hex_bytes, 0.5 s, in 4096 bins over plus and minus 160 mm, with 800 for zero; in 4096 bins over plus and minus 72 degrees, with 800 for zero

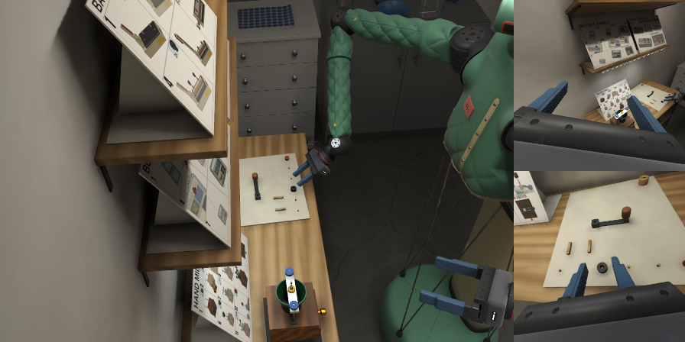R 89 1427 1336, -76 62 -20, -26 0 97, 44. L 284 812 495, -87 16 47, 49 35 80, 110. Base. Camera 1495, -4 72 70, 100 5 0

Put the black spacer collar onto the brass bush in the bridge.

7008369A28008008009A4803802804800800800000800800800
